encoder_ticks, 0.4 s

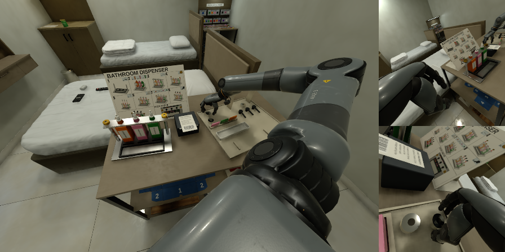R joints 34 101 -60 95 129 -31 -43, 509 -512 37, 0 1 -100, 90 44 0, 48, tips 17 15 123, 26 79 125, 6 79 124, -13 40 67. L joints 62 74 -33 70 121 -86 -28, 617 355 304, -16 -30 -94, -68 72 -12, 12, tips 17 -26 124, 25 -67 125, 6 -44 75, -13 -40 66. Torso joints 611. Base. Head -38 48. Camera 112 -49 564, 53 -41 -74, -62 -79 0
2439,3199,1365,3128,3517,1692,1557,48,17,15,123,26,79,125,6,79,124,-13,40,67,2750,2892,1674,2839,3425,1066,1732,12,17,-26,124,25,-67,125,6,-44,75,-13,-40,66,611,0,0,2048,1616,2594

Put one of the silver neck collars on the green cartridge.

2432,3186,1362,3120,3512,1701,1552,46,17,16,123,26,77,125,6,78,124,-13,40,68,2750,2892,1674,2839,3425,1066,1732,12,17,-26,124,26,-66,125,6,-43,75,-13,-40,66,611,0,0,2048,1617,2594
